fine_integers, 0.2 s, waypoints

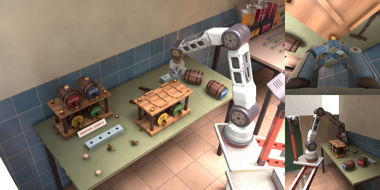R 605 -414 234, -5 -30 -95, 99 -16 0, 0, tips 18 -4 147, 18 7 147, -18 6 146, -18 -6 146. Base. Camera 925 1134 1329, -5 -78 -63, -100 6 0
60503,-41440,23429,22278,18965,-3445,0,1827,-396,14706,1842,742,14712,-1842,600,14575,-1842,-604,14564,0,0,0

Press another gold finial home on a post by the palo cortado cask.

60552,-41372,23818,22243,18934,-3499,0,1841,279,14364,1842,-561,14114,-1842,-300,14175,-1842,296,14164,-2,0,0
